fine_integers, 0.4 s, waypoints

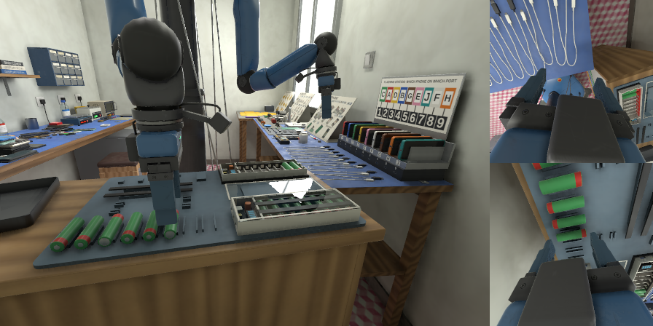R 586 -237 919, -1 0 -100, -95 32 1, 71. L 379 360 1007, 13 6 -99, 65 -76 4, 94. Base. Camera 926 -296 1102, -81 48 -33, 51 86 1
58580,-23746,91905,18261,-25518,-72,7079,37932,36021,100738,-29291,-10877,-2295,9400,0,0,0

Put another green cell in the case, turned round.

58382,-23636,89675,18415,-25475,56,7079,37942,35988,100748,-29266,-10825,-2264,9400,50,-3,1
